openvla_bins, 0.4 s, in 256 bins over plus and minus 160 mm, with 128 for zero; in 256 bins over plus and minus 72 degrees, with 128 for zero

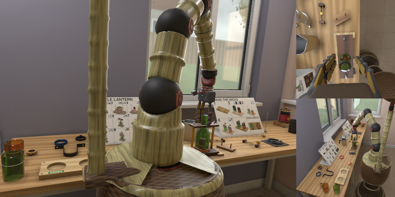R 312 132 1162, -6 99 16, 36 17 -92, 70. Base. Camera 486, 6 -99 -16

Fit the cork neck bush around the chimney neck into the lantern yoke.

128 119 127 128 128 128 135 128 128 128
